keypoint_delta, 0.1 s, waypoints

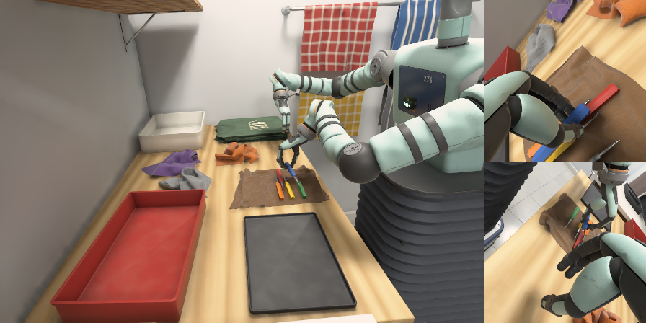R 156 373 1088, 0 100 0, -2 0 -100, 34, tips 13 16 104, 18 62 105, 3 62 105. L 135 420 848, 0 100 -1, 100 0 6, 10, tips 13 -28 105, 17 -51 105, 4 -51 106. Base. Camera 1258, -2 43 90, 100 5 0

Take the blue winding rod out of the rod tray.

R500500500500499503500499494t500500500i500499500m500500500 L503509517489499502510499500t502481492i500512495m500508496 B500500500
